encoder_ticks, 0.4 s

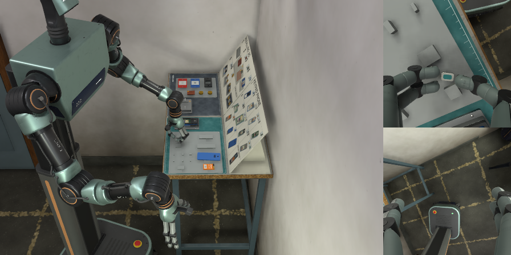R joints 23 11 95 23 -105 95, 565 -249 1113, 21 21 -96, 3 -98 -21, 126, tips 0 -75 146, 12 74 147, -12 74 147. L joints -21 31 86 37 -64 -18, 285 408 838, 4 -8 -100, -97 24 -6, 19, tips 0 19 130, 12 -18 130, -12 -17 131. Torso joints 945. Base. Camera 895 -1012 2269, -26 70 -66, 94 34 -1
2313,2170,3124,2314,854,3126,126,0,-75,146,12,74,147,-12,74,147,1808,2395,3028,2463,1324,1838,19,0,19,130,12,-18,130,-12,-17,131,945,0,0,2048

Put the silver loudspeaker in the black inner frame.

2313,2170,3124,2314,854,3126,126,0,-75,146,12,74,147,-12,74,147,1824,2379,2995,2454,1331,1825,19,0,19,130,12,-18,130,-12,-18,131,945,0,0,2048
